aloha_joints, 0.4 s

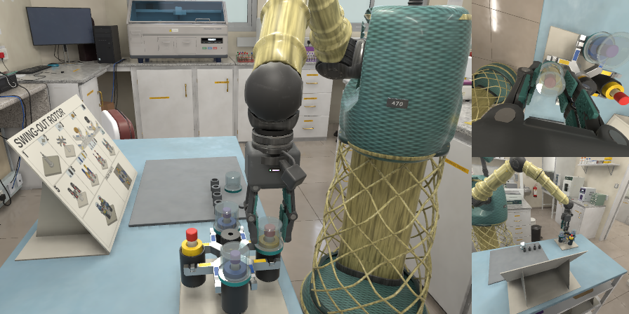R joints 128 4 12 77 -14 -53 -17, 894 -163 143, -1 1 -100, 50 -87 -1, 42. Torso joints 679. Camera 1387 5 475, -84 -40 -37, -43 90 1
[2.231, 0.067, 0.208, 1.342, -0.247, -0.925, -0.291, 0.37, 0.679]

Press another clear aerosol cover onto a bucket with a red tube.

[2.209, 0.068, 0.208, 1.333, -0.246, -0.920, -0.294, 0.29, 0.678]
